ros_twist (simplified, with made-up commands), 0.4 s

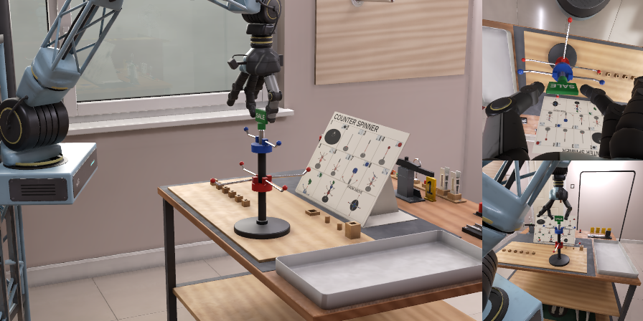R 645 150 349, 0 0 -100, -47 88 0, 68, tips 0 -47 176, 30 125 157, 0 44 178, -30 123 159. Base. Camera 564 -1870 702, 1 97 -24, 100 -1 -1

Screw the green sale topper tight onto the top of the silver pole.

twist: {linear: {x: 0.001, y: -0.001, z: 0.001}, angular: {x: 0.00, y: 0.02, z: -0.01}}
gripper: {position: 0.066}
thumb: {thumb_x: 0.000, thumb_y: 0.005, thumb_z: 0.000}
index: {index_x: 0.000, index_y: 0.000, index_z: 0.000}
middle: {middle_x: 0.000, middle_y: -0.004, middle_z: 0.000}
ring: {ring_x: 0.000, ring_y: 0.000, ring_z: 0.000}
cmd_vel: {linear: {x: 0.000, y: 0.000}, angular: {z: 0.000}}
